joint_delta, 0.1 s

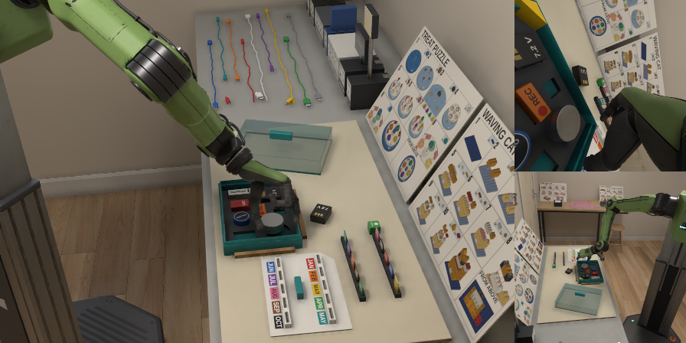R joints -56 70 101 -69 90, 152 -616 891, -42 -42 -81, 65 -75 6, 43, tips 15 7 124, 15 86 126, 6 44 74, -10 40 66. Torso joints 829. Base. Camera -821 -1243 1789, 68 47 -55, 54 -84 -5

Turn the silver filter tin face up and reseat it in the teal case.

R503499498501497501t500500500i500500500m500499500r500500500 B449497561
